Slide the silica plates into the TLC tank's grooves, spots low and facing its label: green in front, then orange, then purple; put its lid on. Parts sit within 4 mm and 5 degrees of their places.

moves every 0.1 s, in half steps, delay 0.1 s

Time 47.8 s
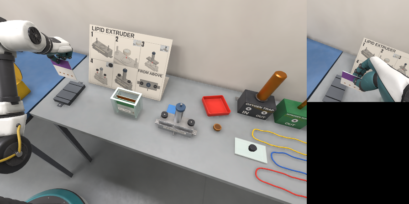C551 R405596382472595517540496591000t515540624i524553625m506552625r490542556l478542551e399600289

R518484502
hold
hold
hold
B499499500
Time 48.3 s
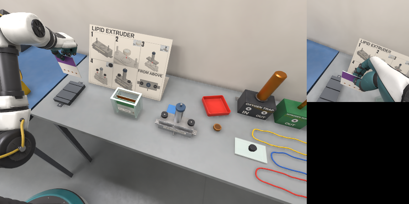C551 R408594383473595516541496591000t515540624i524553625m506552625r490542556l478542551e401598290

B498495501
B496489502
B494483504
B491478505
B489473505
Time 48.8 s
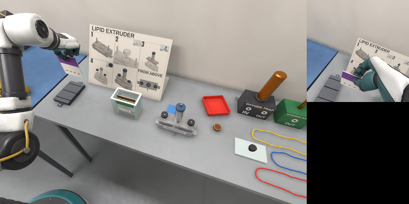C551 R413594382473595516541496591000t515540624i524553625m506552625r490542556l478542551e407598288

Rm500494497 B488468506
B487464507
R497496499 B485461508
B484459508
B483457509
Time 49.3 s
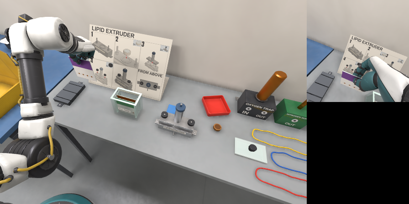C551 R429594377473595515538496592000t515540624i524552625m507552625r490542556l478542551e425598283

B483456509
B483455509
B483455509
B483457509
B484458508
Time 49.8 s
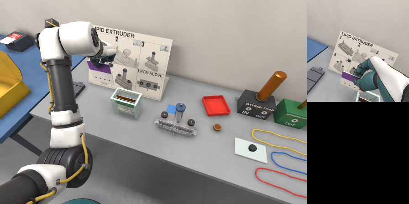C551 R448594372472595514535496594000t515540624i524552625m507552625r490542556l478542551e447598278

B485462507
B486465507
B487468507
B490473506
B492478504
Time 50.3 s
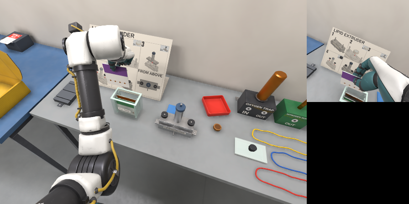C551 R463594368472595514533496594000t515540624i524552625m507552625r490542556l478542551e464598275

B494483503
B496489502
B498495501
hold
Ri499497499m499493496
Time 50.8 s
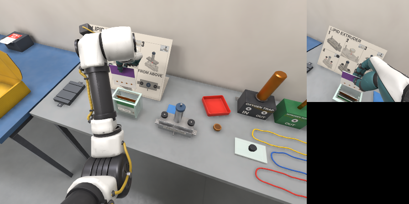C551 R467594367472595513532496595000t515540624i524552625m507552625r490542556l478542551e469598274

hold
hold
hold
hold
hold
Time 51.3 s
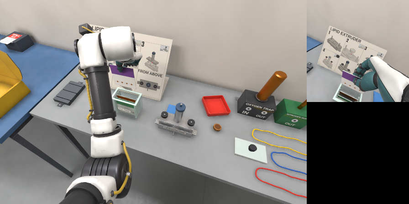C551 R467594367472595513532496595000t515540624i524553625m507552625r490542556l478542551e470598273

hold
R503512495504498499500
R508530491506496500500
R509540489506496500500
R508536491506498500500
